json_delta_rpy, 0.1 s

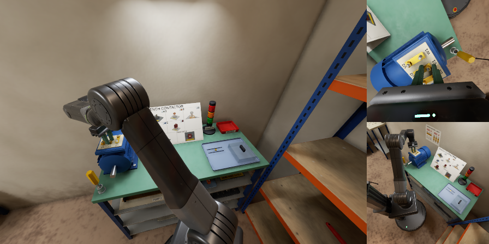R 234 599 245, 0 0 -100, -99 -13 0, 21. Base. Camera -89 36 739, 75 31 -59, 38 -93 0

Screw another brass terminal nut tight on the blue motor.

{"arm": {"position": {"x": 0.5, "y": -0.4, "z": 0.6}, "rotation": {"roll": 0.0, "pitch": 0.0, "yaw": 12.6}}}
